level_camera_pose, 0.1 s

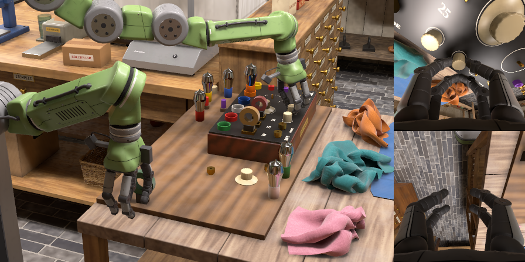R -138 669 1074, 0 100 0, 38 0 93, 40, tips 18 -28 146, 18 28 146, -18 28 146, -18 -28 146. L 289 715 1681, 24 97 8, -39 2 92, 15, tips 19 14 145, 18 -17 145, -18 -4 145, -18 5 145. Base. Camera 821, 0 43 90, 100 0 0
R466667518500600500538500593040t500500500i500500500m500500500r500500500 L572679670524597508461502592015t500500500i500500500m500500500r500500500 B500500500

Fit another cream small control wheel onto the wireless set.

L572683670523597508461502592000t499465477i498550462m500546455r500454456
